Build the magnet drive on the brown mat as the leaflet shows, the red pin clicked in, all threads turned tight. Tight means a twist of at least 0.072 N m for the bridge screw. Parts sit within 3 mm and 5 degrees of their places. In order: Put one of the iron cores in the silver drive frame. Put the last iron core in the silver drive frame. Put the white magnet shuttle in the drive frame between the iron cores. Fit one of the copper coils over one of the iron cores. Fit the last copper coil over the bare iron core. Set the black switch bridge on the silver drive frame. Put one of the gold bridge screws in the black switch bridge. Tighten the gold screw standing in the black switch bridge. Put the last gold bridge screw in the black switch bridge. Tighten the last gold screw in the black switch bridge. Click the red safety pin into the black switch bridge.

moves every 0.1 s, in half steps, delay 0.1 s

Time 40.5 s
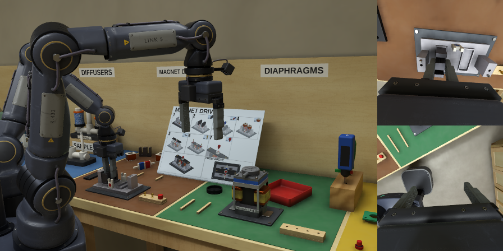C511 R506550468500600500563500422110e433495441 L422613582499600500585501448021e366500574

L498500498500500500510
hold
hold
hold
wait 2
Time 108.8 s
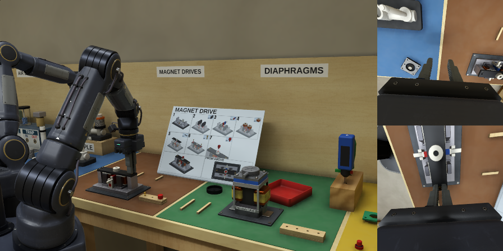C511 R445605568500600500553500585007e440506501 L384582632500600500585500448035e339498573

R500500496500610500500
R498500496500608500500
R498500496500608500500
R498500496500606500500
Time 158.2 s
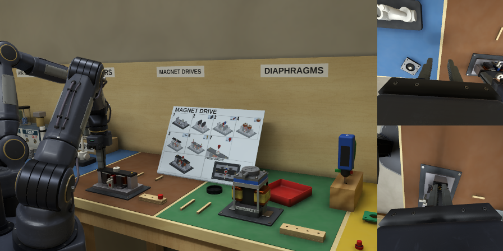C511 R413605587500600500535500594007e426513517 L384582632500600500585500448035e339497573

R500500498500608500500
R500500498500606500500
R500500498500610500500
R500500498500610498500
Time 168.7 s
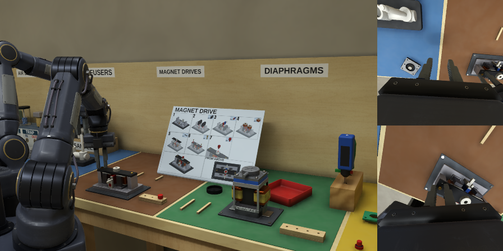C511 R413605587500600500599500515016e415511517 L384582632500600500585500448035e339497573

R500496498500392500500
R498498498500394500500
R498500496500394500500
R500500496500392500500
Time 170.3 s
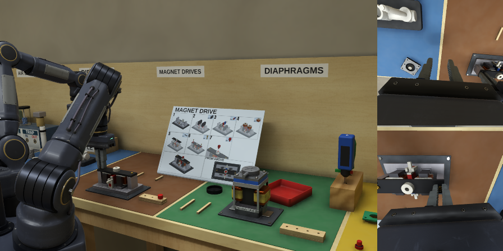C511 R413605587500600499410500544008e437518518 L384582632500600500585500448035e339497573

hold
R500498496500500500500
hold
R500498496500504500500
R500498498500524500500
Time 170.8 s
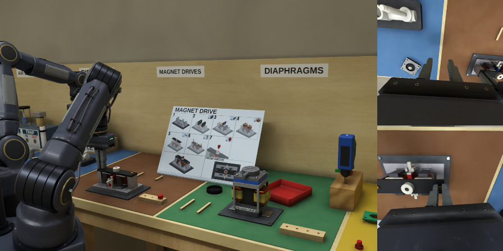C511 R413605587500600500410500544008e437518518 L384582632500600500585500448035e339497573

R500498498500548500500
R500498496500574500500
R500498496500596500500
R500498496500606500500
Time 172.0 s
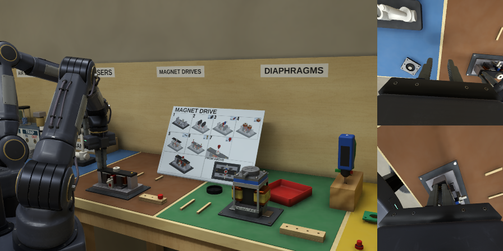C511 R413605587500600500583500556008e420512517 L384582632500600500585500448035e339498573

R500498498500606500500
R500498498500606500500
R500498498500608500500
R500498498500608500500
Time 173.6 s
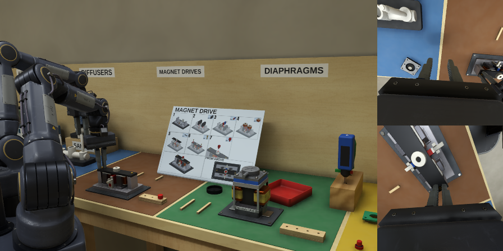C511 R413605587500600499410500457008e389517519 L384582632500600500585500448035e339497573

R500498496500554500500
R500498496500510498500
R500500498500464498500
R498500498500426500500
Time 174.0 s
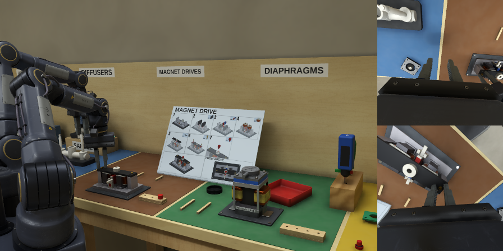C511 R413605587500600500402500481016e384520519 L384582632500600500585500448035e339497573

R500498498500402500500
R500498496500392500500
R500498496500392500500
R500498498500394500500e530488497
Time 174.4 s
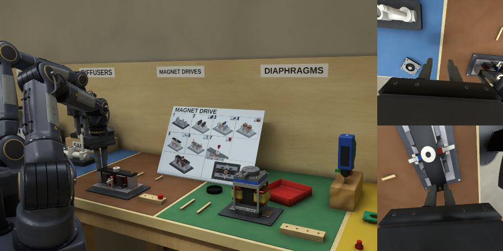C511 R413605587501600500440500420016e391516519 L384582632500600500585500448035e339497573

R500498498500394502500
R498498498500394502500
R500498498500390500500
R500498498502390500500
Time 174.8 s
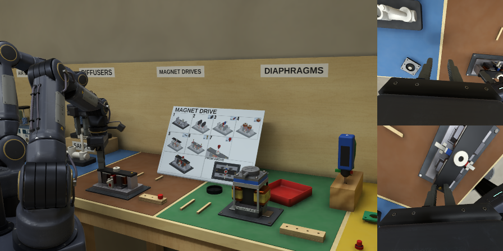C511 R413605587500600500506500400016e399513518 L384582632500600500585500448035e339497573

R500498496500392500500
R500498496500392500500e530496501
R498498498500394500500
R498498498500394500500
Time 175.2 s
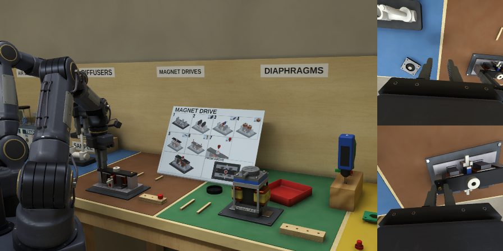C511 R413605587500600500584500446016e407512517 L384582632500600500585500448035e339497573

R500498498500392500500
R500500498500392500500
R500500496500394500500
R500498496500392500500
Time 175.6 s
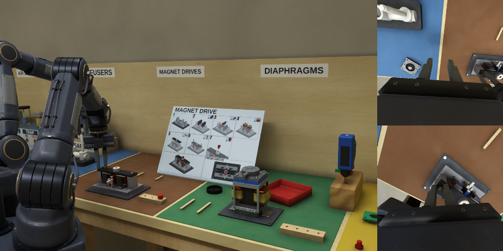C511 R413605588500600500597500525016e415511517 L384582632500600500585500448035e339497573

R500498496500392500500
R498498498500392500500
R498498498500394500500
R500498498500392500500
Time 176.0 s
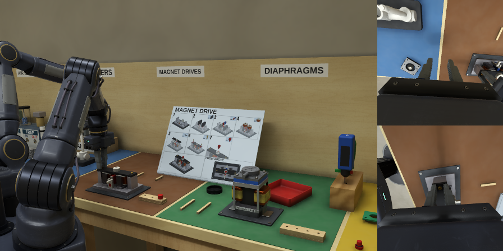C511 R413605587500600500548500588016e423513517 L384582632500600500585500448035e339497573

R500498496500394500500e528510503
R500500496500390500500
R498500498500394500500
R500498498500394502500
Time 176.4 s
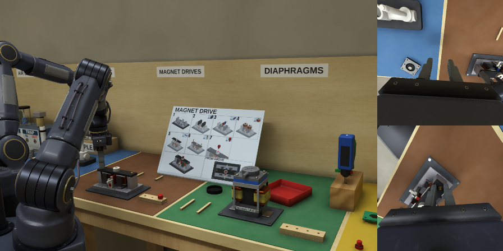C511 R413605587500600500477500597016e430515518 L384582632500600500585500448035e339497573

R500498498500396502492
R500500496500416500500
R498500496500440500500
R498498498502468500500
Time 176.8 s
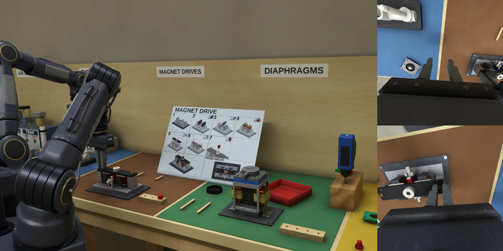C511 R413605587500600499415500552008e437518518 L384582632500600500585500448035e339497573

R500498496502490500497
hold
hold
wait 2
R500498496500524500500
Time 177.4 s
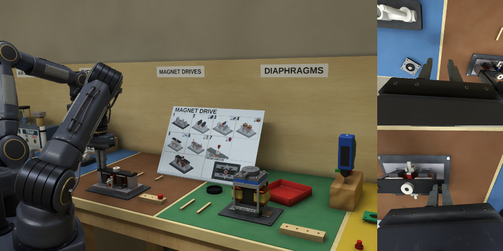C511 R413605587500600500410500544008e438518518 L384582632500600500585500448035e339497573

R500498496500550500500
R500498496498576500500
R500498496498598500500
R500498498500606500500e462484499
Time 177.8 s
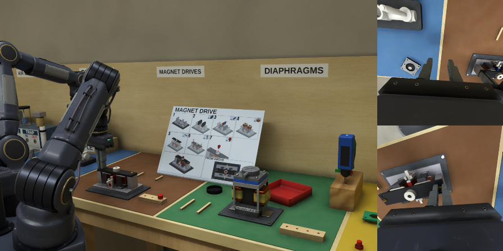C511 R413605587500600500424500565008e436517518 L384582632500600500585500448035e339497573

R498498498500608500500
R498498498500608498500
R498498498500606498500
R500498498500608500500
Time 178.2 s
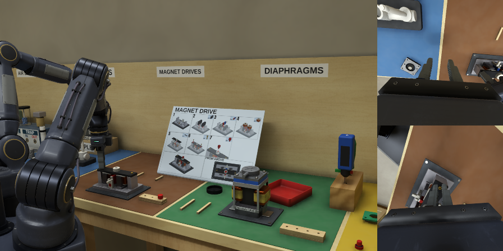C511 R413605587500600500504500600008e428514517 L384582632500600500585500448035e339497573

R500498498500610500500
R500498498500608500500
R500498498500608500500
R500498498500606500500
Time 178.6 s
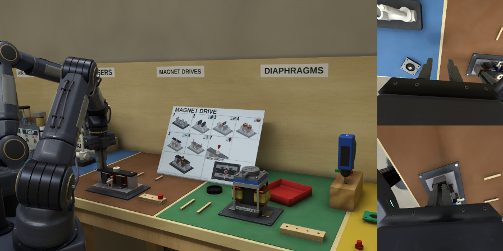C511 R413605587500600500577500564008e421512517 L384582632500600500585500448035e339497573

R500498498500610500500
R500498498500608498500
R500498498500608498500e454500500
R500498498502608500500
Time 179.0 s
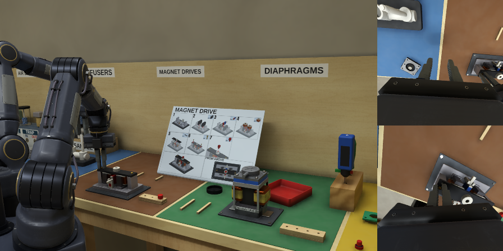C511 R413605587500600500599500488008e413511517 L384582632500600500585500448035e339497573

R500498498502610500500
R500498498500608500500
R500498498500608498500
R500498498500606498500
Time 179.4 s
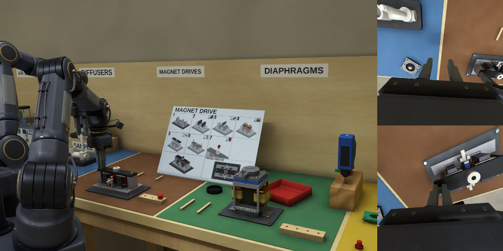C511 R413605587499600500558500419008e404512517 L384582632500600500585500448035e339497573

R500498498500608500500
R500498498500606500500
R500498498500608500500e457516506
R500498498500606500500
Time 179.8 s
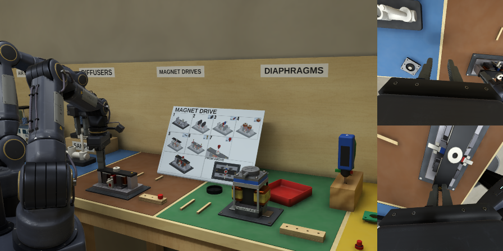C511 R413605587500600500490500401008e396514518 L384582632500600500585500448035e339497573

R500498498500606498500
R500498496500608498500
R500498496500604498508
R500498496500586500500
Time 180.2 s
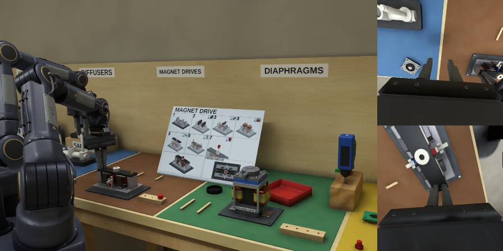C511 R413605587500600500415500447008e388518519 L384582632500600500585500448035e339497573

R500498496500558500500
R500498496500510500500
R500500498500464500500
R500500498500426500500e516492497
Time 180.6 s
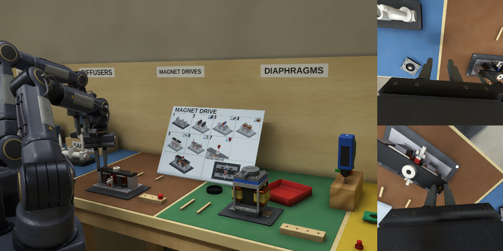C511 R413605587500600500401500485016e385519519 L384582632500600500585500448035e339497573

R500498498500402500500
R500498498502392500500
R500498498502394500500
R498498496500392500500
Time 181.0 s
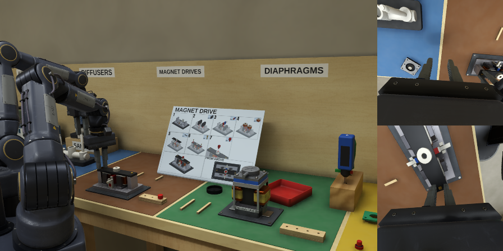C511 R413605588500600500431500427016e391516519 L384582632500600500585500448035e339497573

R498498496500392500500
R500498498500390500500
R500498498500394500500
R500498498500394500500e530494499
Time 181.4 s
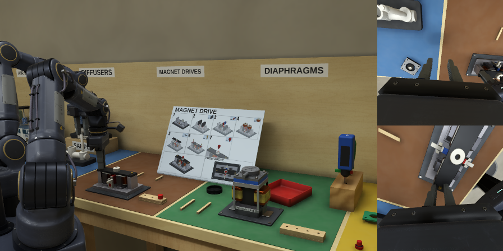C511 R413605587500600500508500400016e399513518 L384582632500600500585500448035e339497573

R500498496500394500500
R498500496500392500500
R500500498500390500500
R500498498500394500500
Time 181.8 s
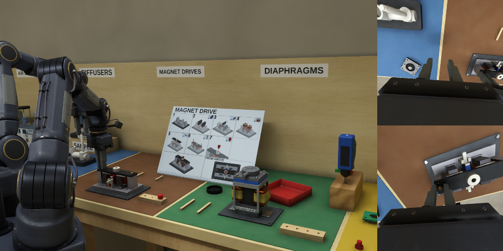C511 R413605587500600500578500438016e407512517 L384582632500600500585500448035e339497573

R500498498500394500500
R498498496500394500500
R500498498500392500500
R500498498500392500500
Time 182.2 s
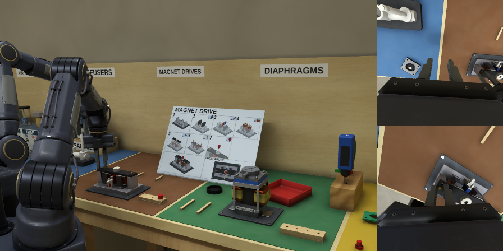C511 R413605587500600500600500504016e415511517 L384582632500600500585500448035e339497573

R500498498500394500500e530506503
R498498496500394500500
R498498496500390502500
R500500496500392500500
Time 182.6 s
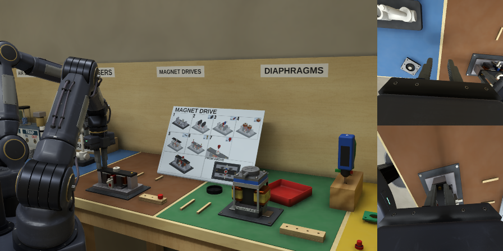C511 R413605587500600500556500583016e423512517 L384582632500600500585500448035e339497573

R500500498500392500500
R498498498500392500500
R500498498500394500500
R500500496500392500500
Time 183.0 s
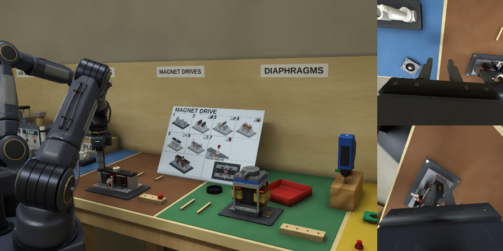C511 R413605588500600500479500598016e431515518 L384582632500600500585500448035e339497573

R500500498500396500484
R500498496500414500500
R500498496502440500500e510506501
R498498498502468500500
